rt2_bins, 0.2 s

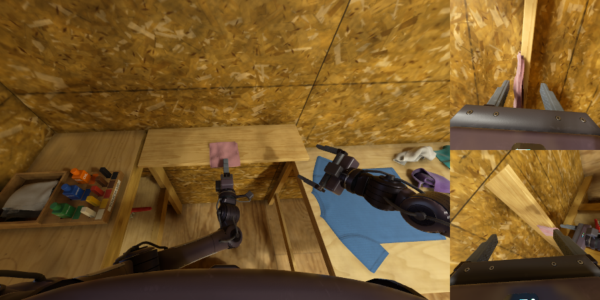R 469 -297 1133, 76 43 -50, -65 51 -56, 110. L 551 -5 987, 100 5 -1, -1 0 -100, 60. Base. Head 0 52. Camera 130 -4 1633, 62 0 -79, 0 -100 0

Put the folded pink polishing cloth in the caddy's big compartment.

0 128 128 128 128 128 128 0 127 128 139 128 127 128 172 128 128 128 128 128
